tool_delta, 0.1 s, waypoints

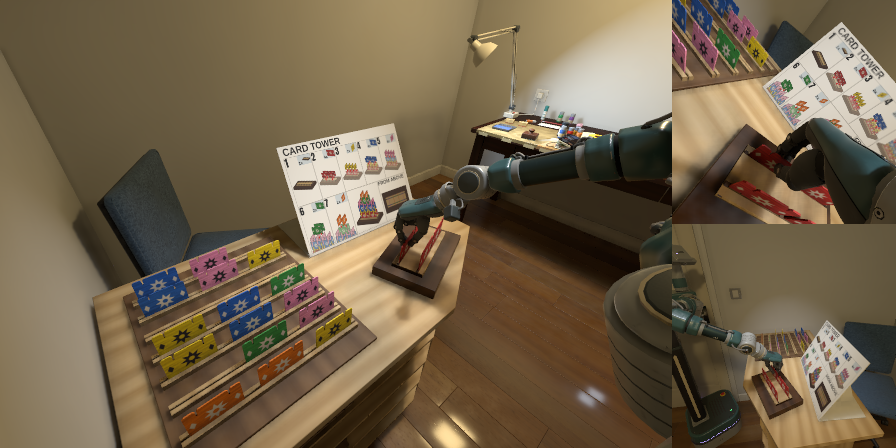R 189 462 611, -3 100 5, -86 -5 50, 0, tips 15 38 124, 23 53 125, 6 53 125, -10 42 56, -22 41 51. Base. Camera 544, 1 56 83, 100 -2 0

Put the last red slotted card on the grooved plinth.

R500500499500500500501t500500500i500502500m500502500r500500500l500500500 B500500500
